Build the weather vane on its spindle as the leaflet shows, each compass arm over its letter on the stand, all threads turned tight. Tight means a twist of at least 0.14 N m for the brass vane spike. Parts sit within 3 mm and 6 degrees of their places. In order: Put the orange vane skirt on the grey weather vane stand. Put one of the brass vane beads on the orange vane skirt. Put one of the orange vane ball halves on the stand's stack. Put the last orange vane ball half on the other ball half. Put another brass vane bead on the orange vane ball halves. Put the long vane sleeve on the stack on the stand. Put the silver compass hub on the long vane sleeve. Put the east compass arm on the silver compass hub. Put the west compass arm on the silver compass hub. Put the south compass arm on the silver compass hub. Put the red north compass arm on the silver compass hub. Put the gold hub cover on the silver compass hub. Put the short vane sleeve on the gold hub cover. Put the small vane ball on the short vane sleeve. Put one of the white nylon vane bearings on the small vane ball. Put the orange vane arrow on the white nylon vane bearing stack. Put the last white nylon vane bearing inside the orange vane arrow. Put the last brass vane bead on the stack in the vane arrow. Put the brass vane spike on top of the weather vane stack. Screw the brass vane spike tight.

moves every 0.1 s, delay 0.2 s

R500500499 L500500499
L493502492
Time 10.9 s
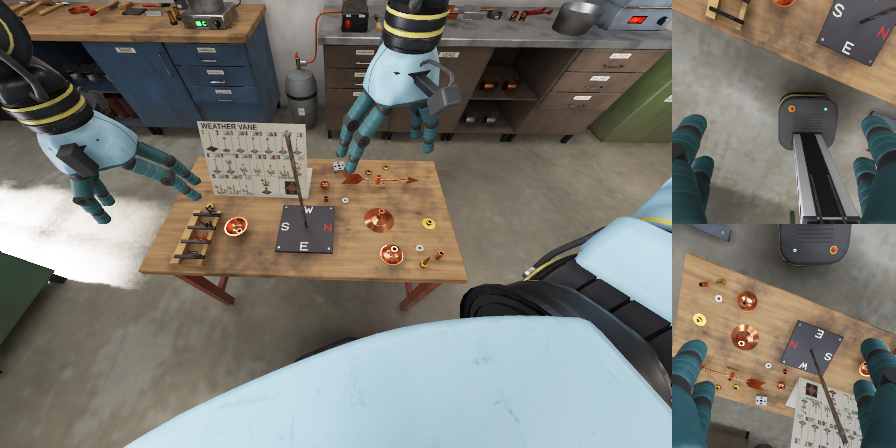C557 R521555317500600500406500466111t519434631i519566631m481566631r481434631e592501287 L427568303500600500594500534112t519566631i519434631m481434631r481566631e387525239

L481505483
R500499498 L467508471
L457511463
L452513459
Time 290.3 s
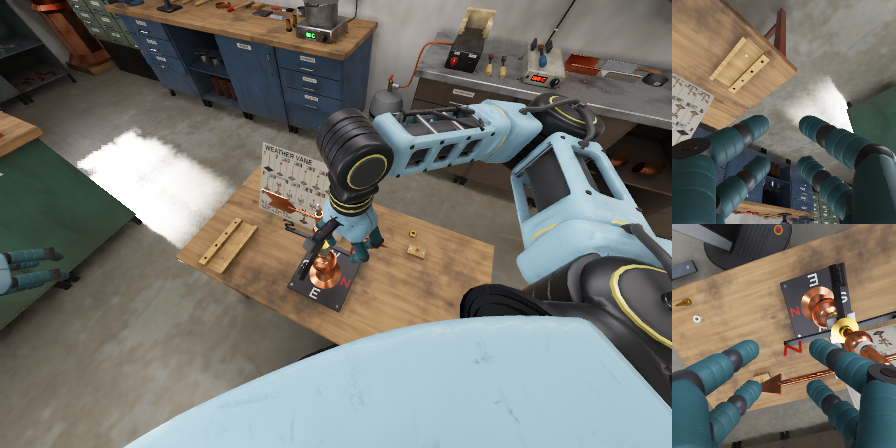C557 R508594296502600502425500566036t518474631i519527631m481526631r481474631e579550317 L371594282483587547406500465022t519519631i519481631m481481631r481519631e385551180

B453492501
B454492500
B462493500
B477496500
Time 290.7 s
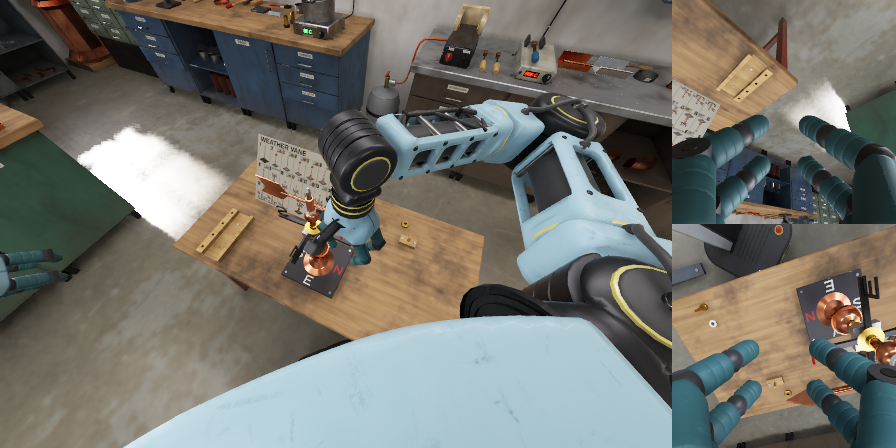C557 R509594295502600502425500566036t518474631i519527631m481526631r481474631e578550319 L372593281483587547406500465022t519519631i519481631m481481631r481519631e385551181

hold
hold
hold
hold
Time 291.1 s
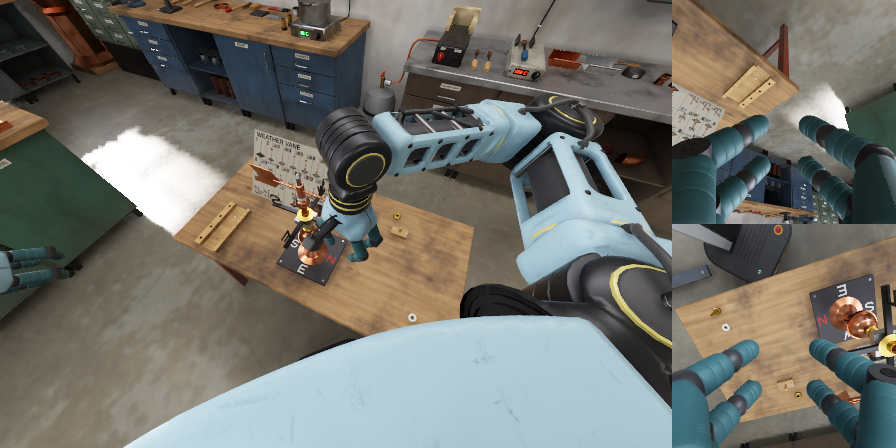C557 R508594297502600503425500566036t518474631i519527631m481526631r481474631e578551319 L370594283483587547406500465022t519519631i519481631m481481631r481519631e384551182

hold
hold
hold
hold
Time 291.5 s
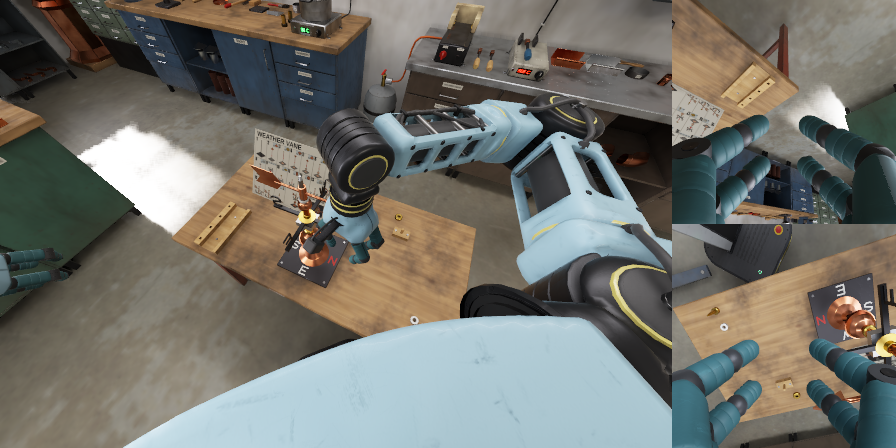C557 R508594296502600502425500566036t518474631i519527631m481526631r481474631e579550317 L371594281483587547406500465022t519519631i519481631m481481631r481519631e385551179

hold
hold
hold
hold
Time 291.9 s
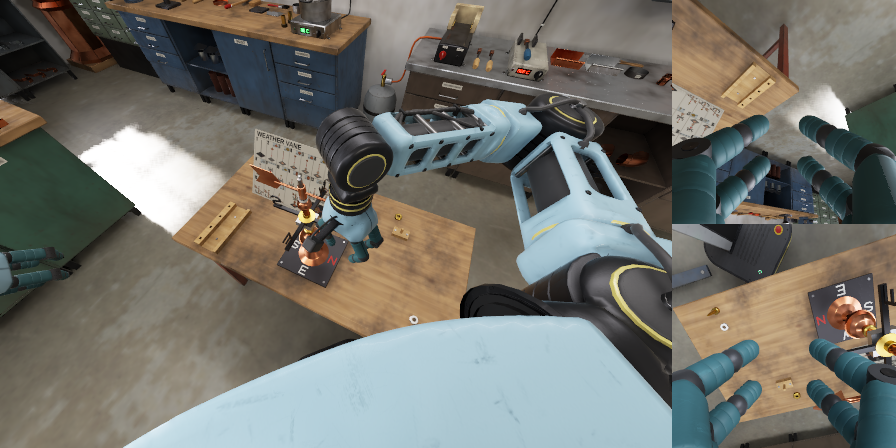C557 R508594296502600502425500566036t518474631i519527631m481526631r481474631e579550317 L371594282483587547406500465022t519519631i519481631m481481631r481519631e385551179

R511495504502508499500
R519491511504516497500
R528488516505524495500e519488493
R533489517505529493500e522482490
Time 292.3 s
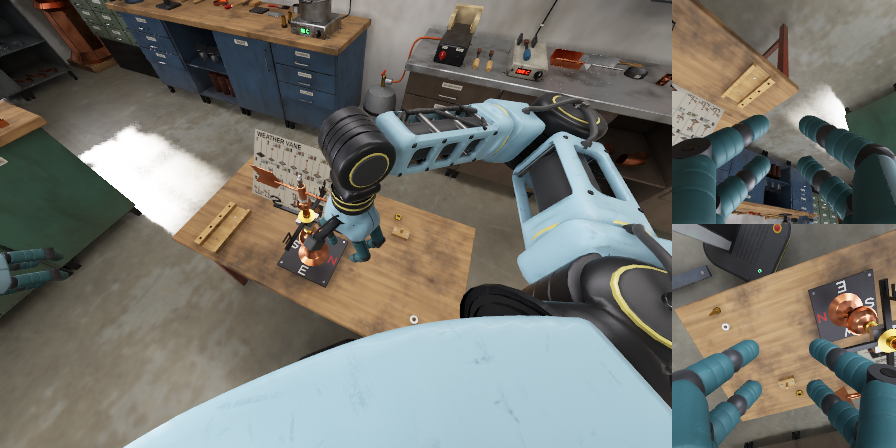C557 R510593297503600503428500570036t518474631i519527631m481526631r481474631e580550317 L371594282483587547406500465022t519519631i519481631m481481631r481519631e385551180

R537495515505532492500e524484488
R539503513504532491500
R541516509503532491500
R541528505503531491500
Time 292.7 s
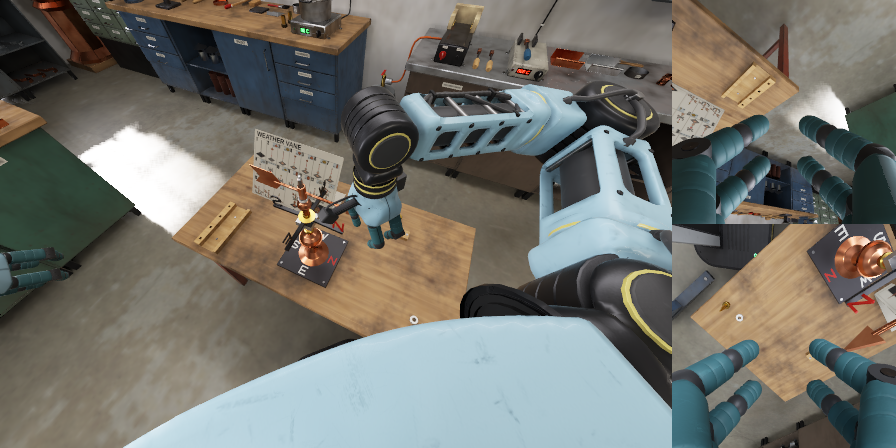C557 R521590303513599506458500591036t518474631i519527631m481526631r481474631e588545313 L371594282483587547406500465022t519519631i519481631m481481631r481519631e385551180

R539540499502528491500
R535548494501523492500
R531553489500518494500
R527555487500515495500
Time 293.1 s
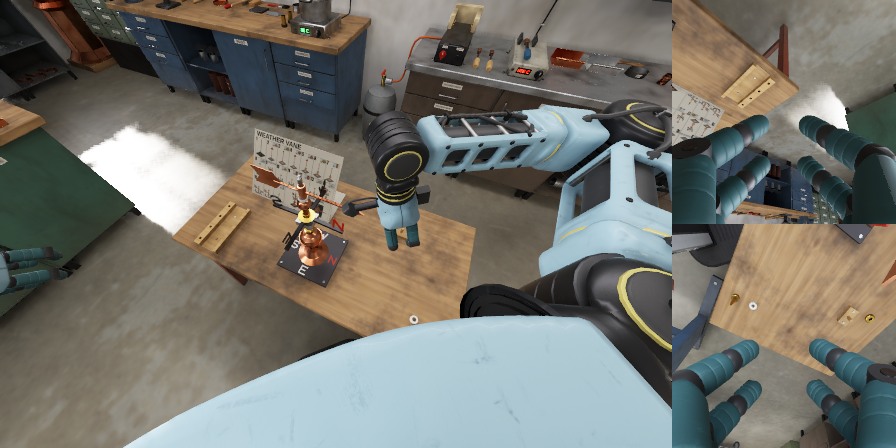C557 R535600305525597502493500600036t518474631i519527631m481526631r481474631e597548308 L371593282483587547406500465022t519519631i519481631m481481631r481519631e385551180

R524556485500512496500
R523556485500511497500
R523556484500510498500
R522556484500510498500
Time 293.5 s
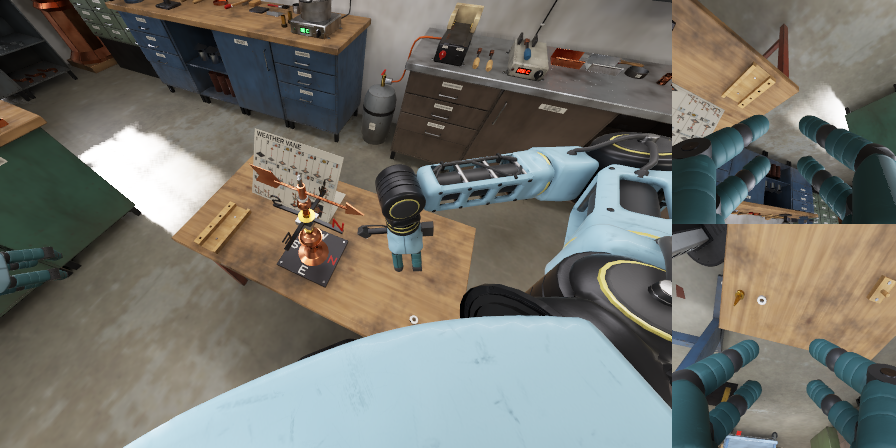C557 R545621301531595496512500599036t518474631i519527631m481526631r481474631e603555303 L371593282483587547406500465022t519519631i519481631m481481631r481519631e385551180

R522557484500510498500
R522557485500510498500
R522557485500510498500
R522556485500510498500
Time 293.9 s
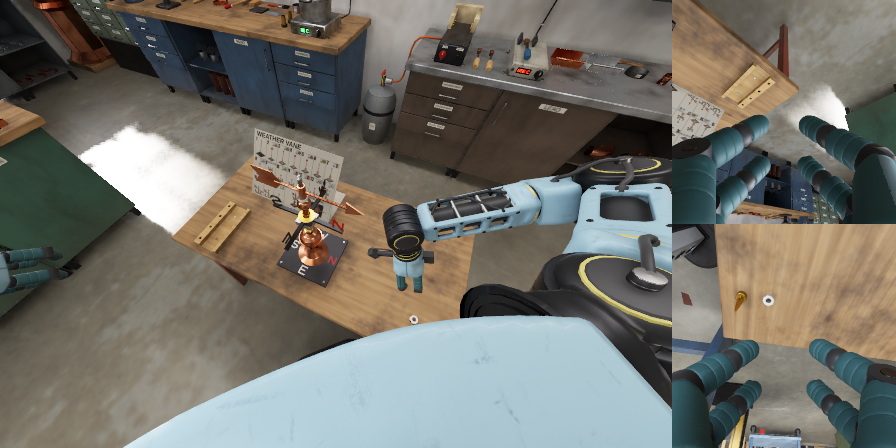C557 R553641295534594491525500597036t518474631i519527631m481526631r481474631e605561299 L371593282483587547406500465022t519519631i519481631m481481631r481519631e385551180

R522556485499510498500e495516498
R522556485499510498500e492516500
R522556486500510498500
R522556486500510498500
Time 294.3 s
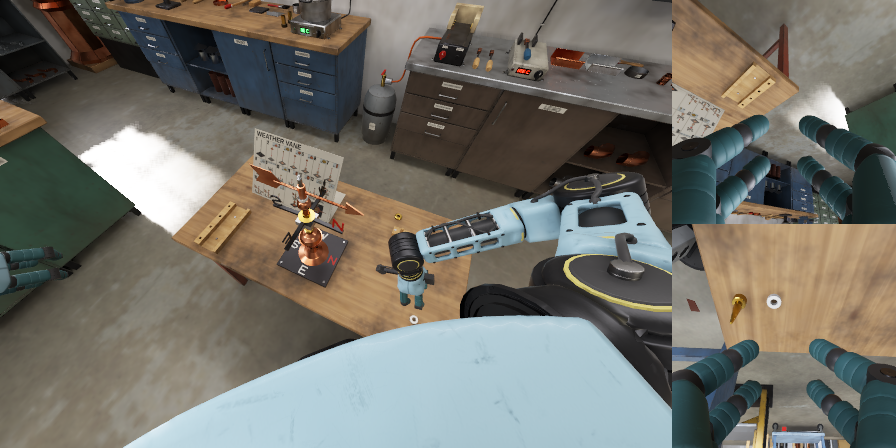C557 R561662290536592485537500593036t518474631i519527631m481526631r481474631e604568297 L371593282483587547406500465022t519519631i519481631m481481631r481519631e385551180

R522556485499510498500
R521554486499510498500
R518546488500508499500
R514535491500506500500
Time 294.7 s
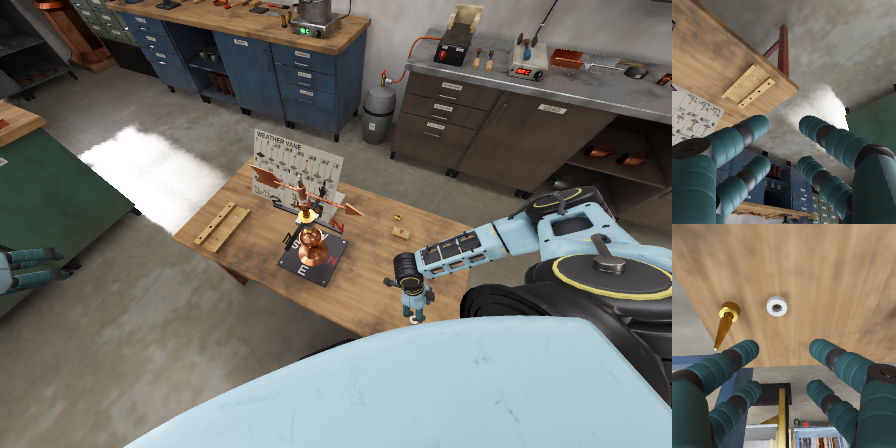C557 R568683285537590479549500587036t518474631i519527631m481526631r481474631e600576297 L371594282483587547406500465022t519519631i519481631m481481631r481519631e385551180

R508521494
R503509497500502500500
hold
hold
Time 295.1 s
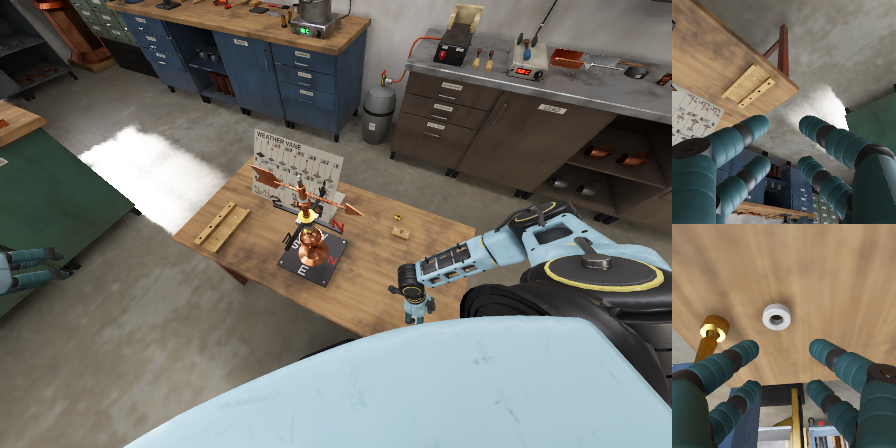C557 R573695282537590476555500584036t518474631i519527631m481526631r481474631e597583295 L371594282483587547406500465022t519519631i519481631m481481631r481519631e385551180

hold
hold
R500504499496500493500
R500508499491500486500
R498512498486500480500e453529509
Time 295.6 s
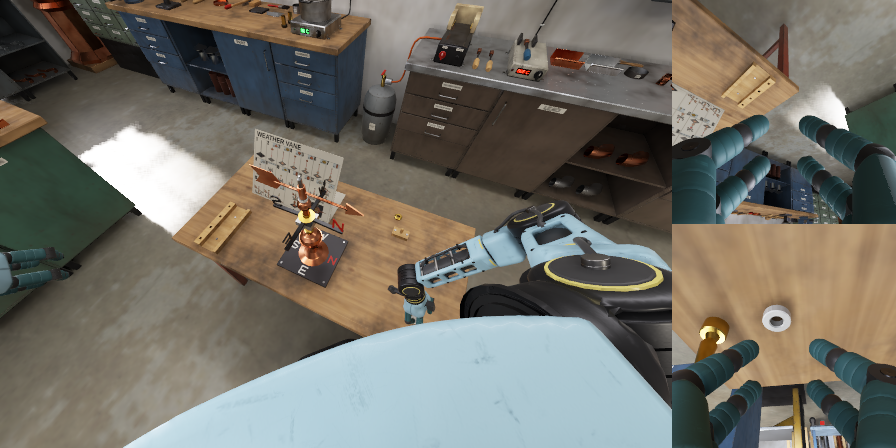C557 R573695282537590476555500583036t518474631i519527631m481526631r481474631e596583295 L371594282483587547406500465022t519519631i519481631m481481631r481519631e385551180

R496513498484500477500
R495514499485499477500
R495514498486500479500t500502500i500498500m500498500r500502500
R497514497491500485500t500501500m500499500r500501500
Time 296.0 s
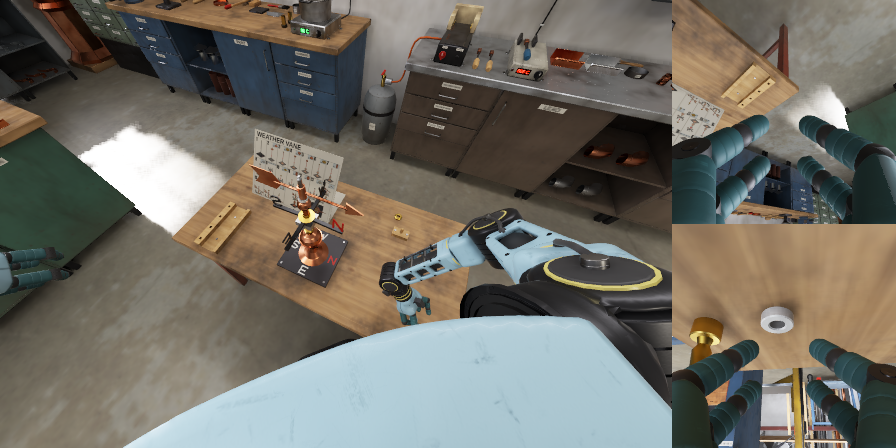C557 R573700281557573462555500583036t518474631i519527631m481526631r481474631e583592297 L371594282483587547406500465022t519519631i519481631m481481631r481519631e385551180

R499514496495500492500t500506500i500495500m500495500r500505500
R501510497i500495500m500495500r500505500
Rt500505500i500495500m500495500r500505500
R501502500t500502499i500496499m500496499r500504499
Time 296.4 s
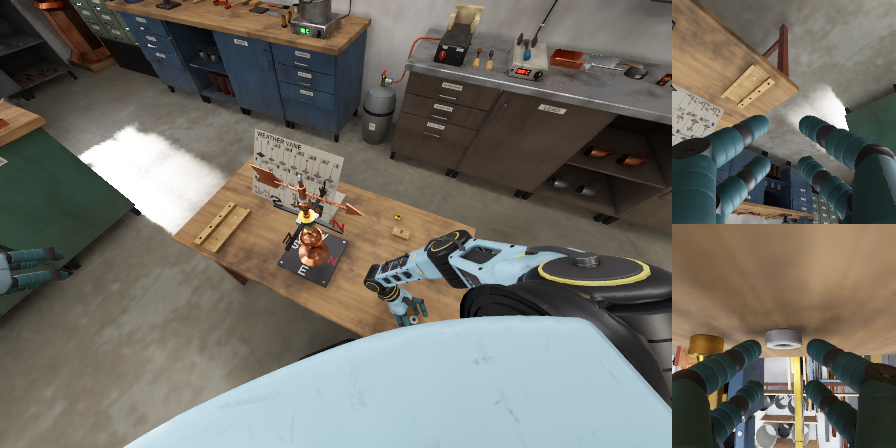C557 R572704280568557454555500583030t518477631i519524631m481524631r481476631e565603292 L371594282483587547406500465022t519519631i519481631m481481631r481519631e385551180

Rt500503499i500494499m500495499r500505499
Rt500503499
hold
hold
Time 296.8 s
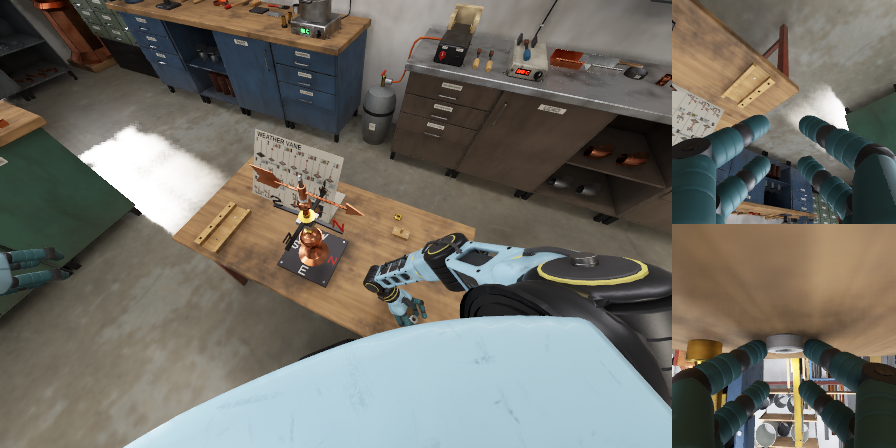C557 R572705281569557455555499583025t518481631i519522631m481519631r481481631e563604291 L371594282483587547406500465022t519519631i519481631m481481631r481519631e385551180

Ri500494499
hold
R501500499
R500488500
R499474501499498501500
R492461505499493500500
R483456508499488500500
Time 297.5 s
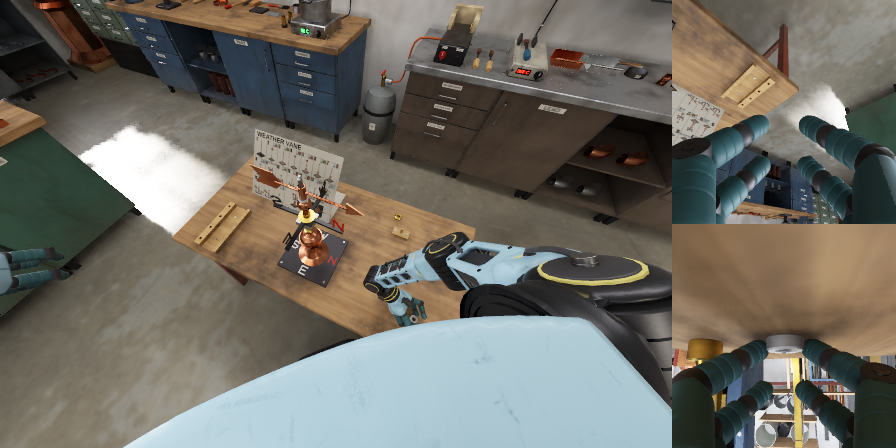C557 R572703280569557455555500584023t518481631i519520631m481517630r481483630e567601294 L371594282483587547406500465022t519519631i519481631m481481631r481519631e385551180

R472453513500482499500e499478523
R466451516500478499500e488480523
R462451517500475499500
R461451518499474499500
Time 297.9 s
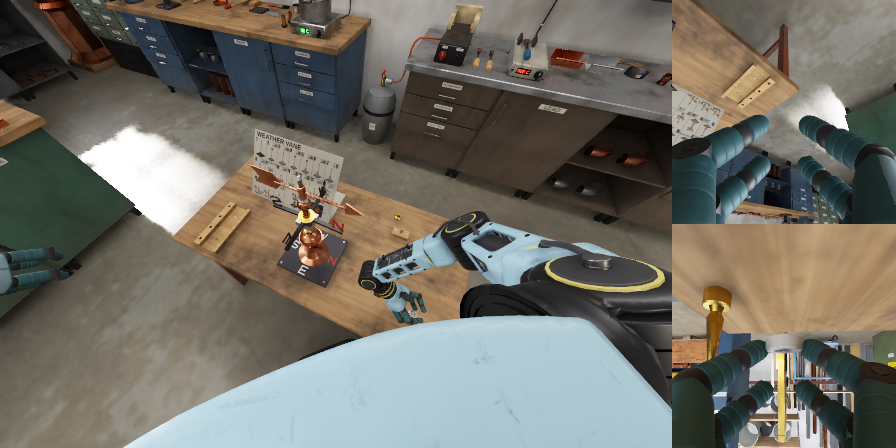C557 R566689283573558464544500590023t518481631i519520631m481517630r481483630e570595300 L371594282483587547406500465022t519519631i519481631m481481631r481519631e385551180

R461451518500474499500
R462451518500474499500e473482517
R462451518500474499500e465474520
R462451518500474499500e458466521
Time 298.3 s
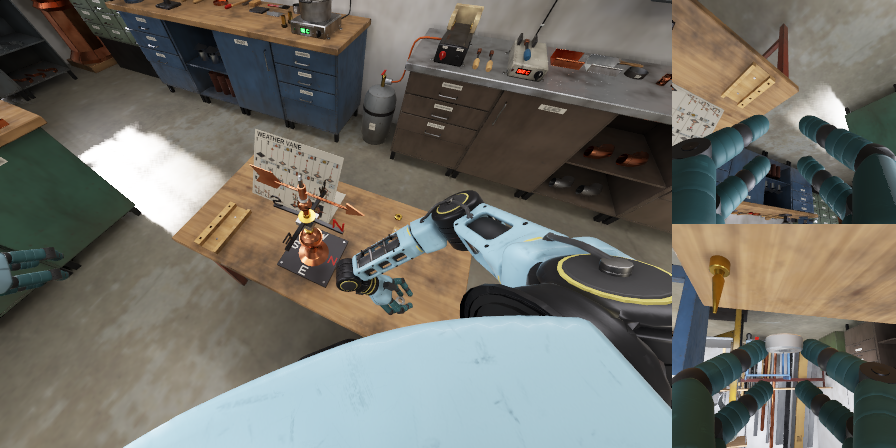C557 R553672290581558489514500599023t518481631i519520631m481517630r481483630e564589307 L371594282483587547406500465022t519519631i519481631m481481631r481519631e385551180

R462451519500475498500e454460519
R462451518500475498500e451454515
R462451518500475499500e450446511
R462451518501474499500e453443506
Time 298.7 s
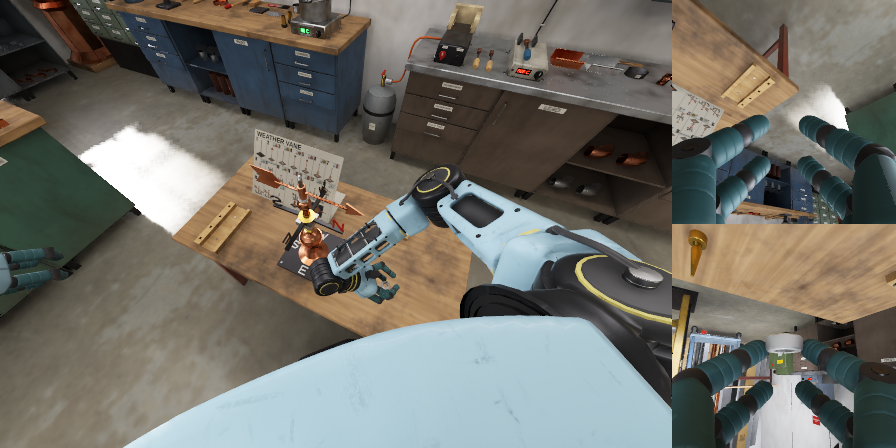C557 R539655297580558515482500598023t518481631i519520631m481517630r481483630e551578314 L371594282483587547406500465022t519519631i519481631m481481631r481519631e385551180

R463451518501475499500e458444500
R463451518500475499500e463442495
R464451518500475499500e468443490
R463452518500475499500e477446489
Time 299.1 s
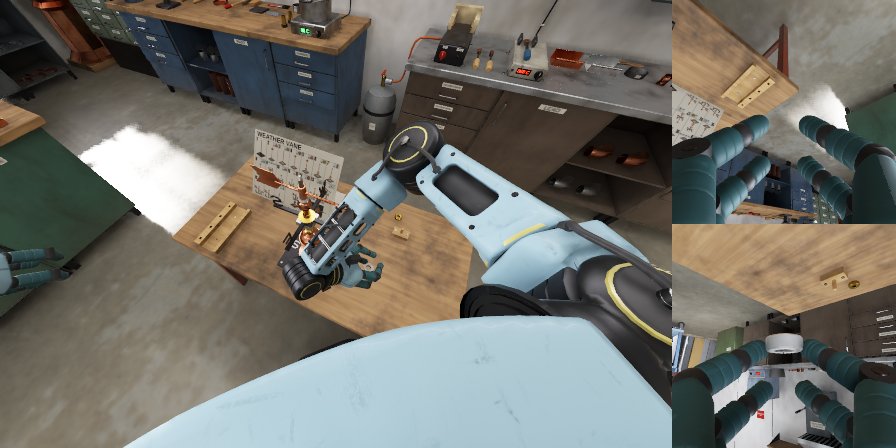C557 R524637305572557540452499588023t518481631i519520631m481517630r481483630e535558317 L371594282483587547406500465022t519519631i519481631m481481631r481519631e385551180

R463452517501475500500e481447485
R463452517501475500500e490450486
R463452517501475500500e497455487
R464452518500475500500e506461490
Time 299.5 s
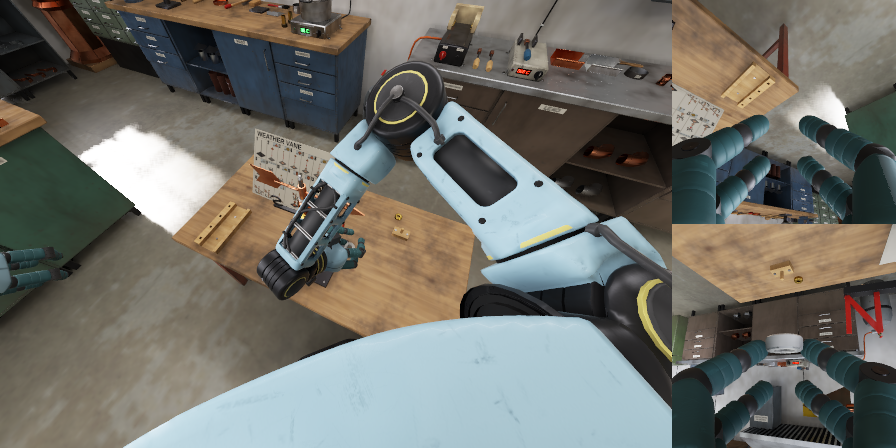C557 R510620312556557560427500569023t518481631i519520631m481517630r481483630e526538313 L371594282483587547406500465022t519519631i519481631m481481631r481519631e386551180

R464453520500475500500e511463491
R464454523501474500500
R466459530501473500500
R469465538501472500500e531480503
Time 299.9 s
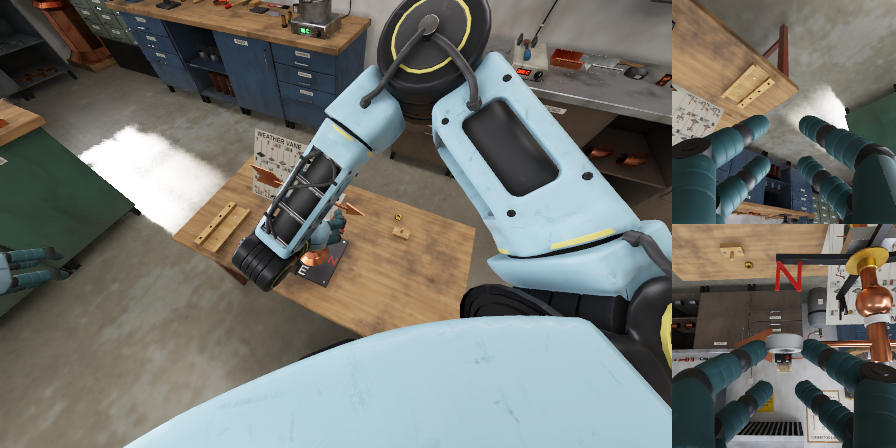C557 R496603319535558574410500543023t518481631i519520631m481517630r481483630e528522309 L371594282483587547406500465022t519519631i519481631m481481631r481519631e386551180

R476477548501472500500
R484487554501474501500
R491496549501479501500
R496500538501485501500
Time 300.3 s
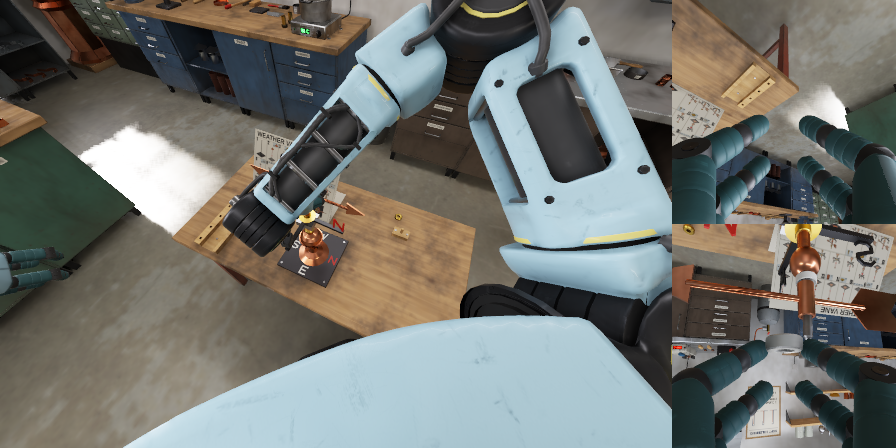C557 R483590332509557582401500511023t518481631i519520631m481517630r481483630e537514310 L371594282483587547406500465022t519519631i519481631m481481631r481519631e386551180

R499501521500491500500
R501501508
R502501501
hold
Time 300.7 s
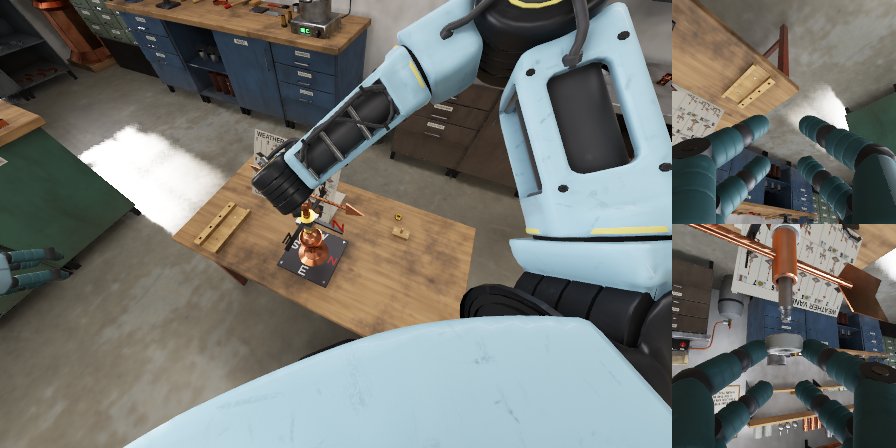C557 R479589346491557582401500490023t518481631i519520631m481517630r481483630e546514311 L371594282483587547406500465022t519519631i519481631m481481631r481519631e385551179

hold
hold
hold
R501503499
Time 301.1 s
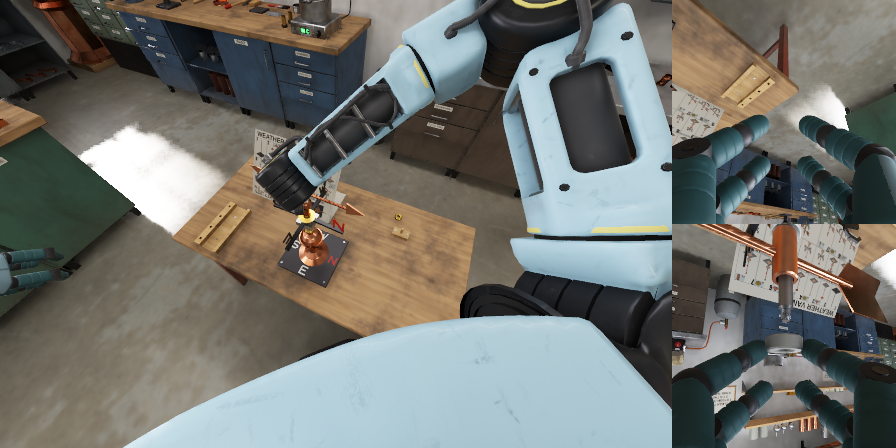C557 R480589347491557582401500488023t518481631i519520631m481517630r481483630e548514312 L371594282483587547406500465022t519519631i519481631m481481631r481519631e385551180

R501507499
R501510499
R501512500
R501513500e493505501
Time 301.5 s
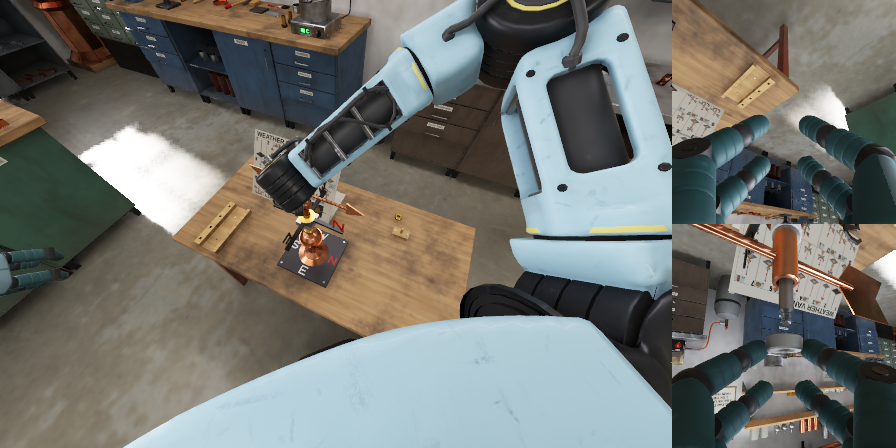C557 R480590347491557582401500489023t518481631i519520631m481517630r481483630e547515312 L371594282483587547406500465022t519519631i519481631m481481631r481519631e385551180

R501513500
R501512499
R501511499
R502511499
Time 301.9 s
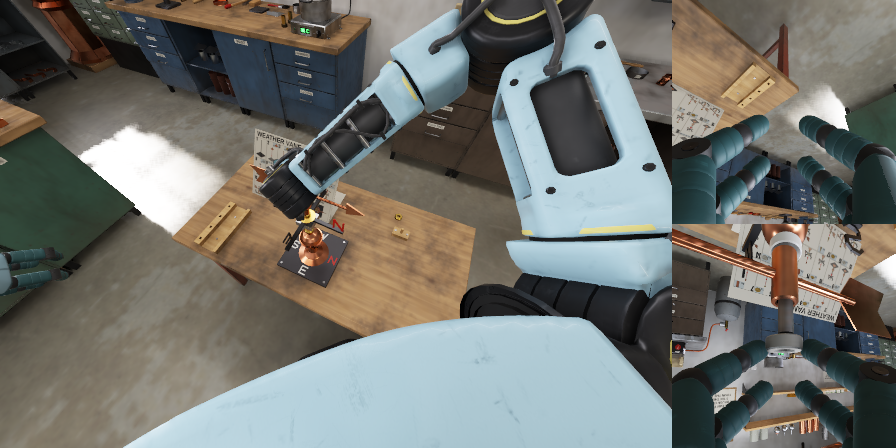C557 R480595347491557582401500489023t518481631i519520631m481517630r481483630e545517313 L371594282483587547406500465022t519519631i519481631m481481631r481519631e385551180

R502510499
R502509499
R502508499i500497500
Rt500501500i500499500
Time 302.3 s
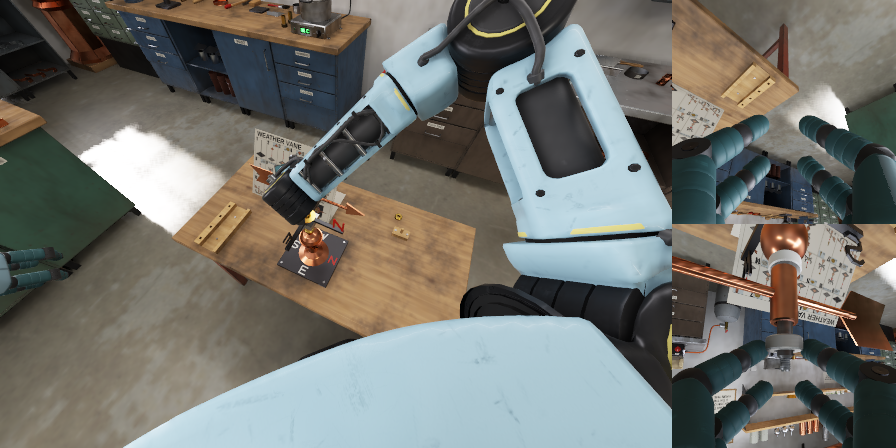C557 R479599347491557582401500489023t518481631i519520631m481517630r481483630e543519314 L371594282483587547406500465022t519519631i519481631m481481631r481519631e385551180

Rt500499500i500501500m500501500r500499500
Rt500496500i500503500m500504500r500496500
Rt500494500i500505500m500506500r500494500
Rt500494500i500506499m500508500r500492500
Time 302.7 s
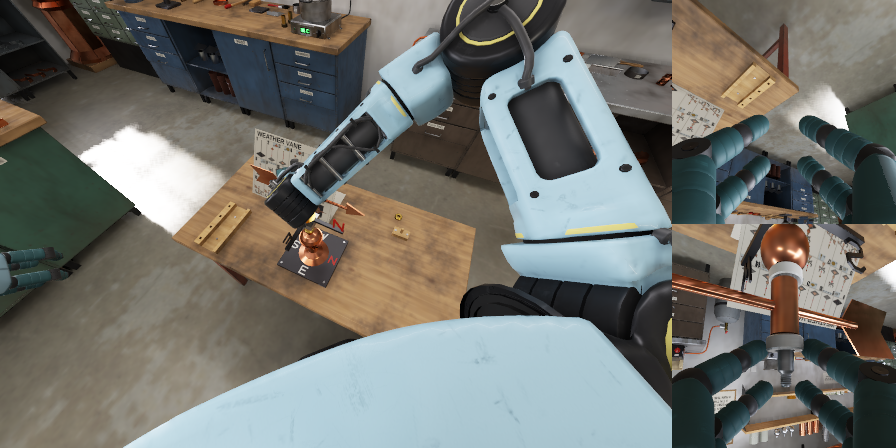C557 R480601347491557582401500489024t518480631i519521631m481517630r481483630e543521314 L371594282483587547406500465022t519519631i519481631m481481631r481519631e385551180

Ri500504499
Ri500502500m500505501r500495501
hold
hold
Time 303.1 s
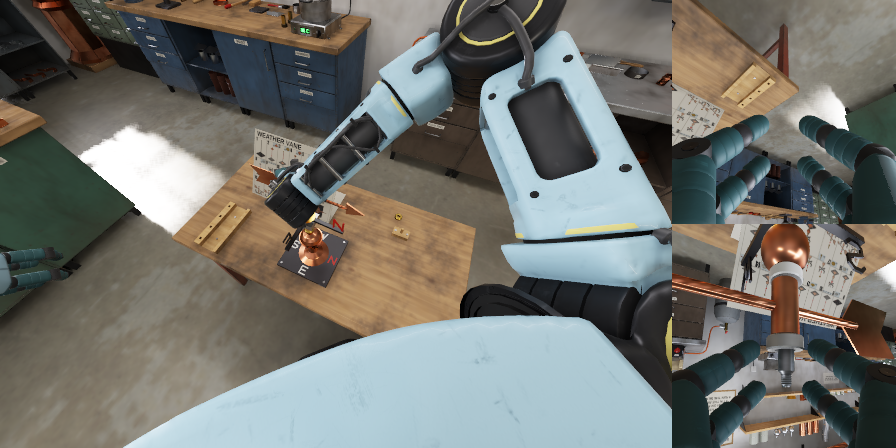C557 R480601347491557582401500489036t518474631i519526631m481524630r481476630e543521314 L371594282483587547406500465022t519519631i519481631m481481631r481519631e385551180

R503493486t500497500i500503500m500504500r500496500
R506486472
R515482465499500500500e506484494
R525483469498501500500
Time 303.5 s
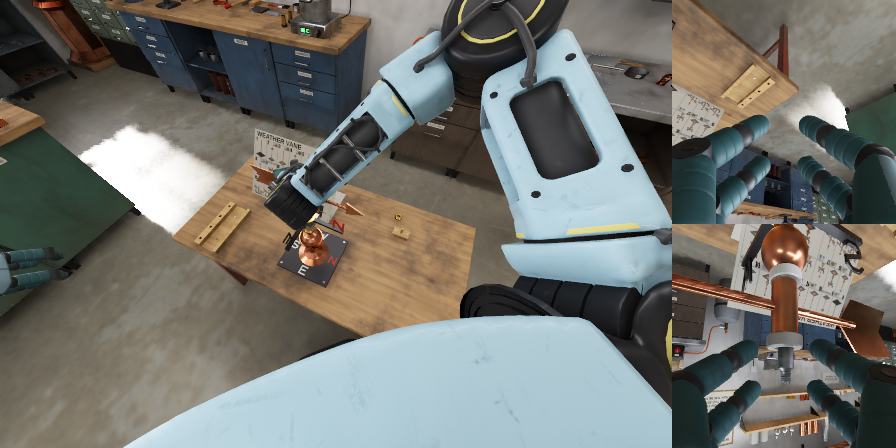C557 R480600344490557582401500488039t518472631i519528631m481527631r481472631e543520314 L371594282483587547406500465022t519519631i519481631m481481631r481519631e385551179

R539491489495502500500
R550499511493503499500
R557506526491503499500e568510504
R558510531491504499500e579526504
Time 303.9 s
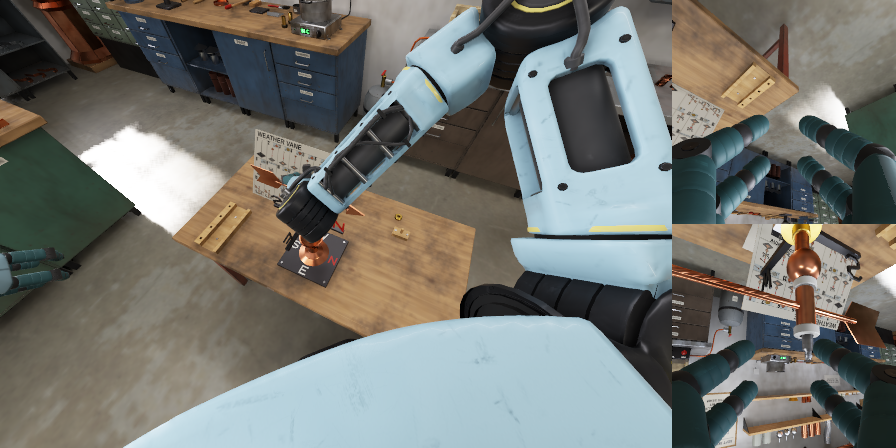C557 R489595337491560580401499489042t518471631i519530631m481530631r481470631e549515313 L371594282483587547406501465022t519519631i519481631m481481631r481519631e386551180

R558512531491504499500e581540499
R558514530492503499500e577544490
R557516529492503500500e569546482
R556517529492503500500e561544476
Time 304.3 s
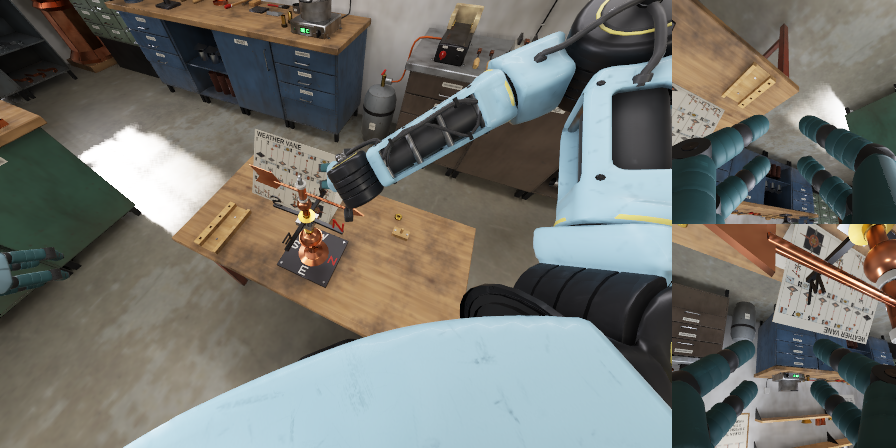C557 R509599347495569572400499493042t518471631i519530631m481530631r481470631e575522313 L371594282483587547406500465022t519519631i519481631m481481631r481519631e385551179

R556519530492504500500e551540473
R556521530492504499500e539530474
R555524529492503499500e530524476
R554525528493503500500
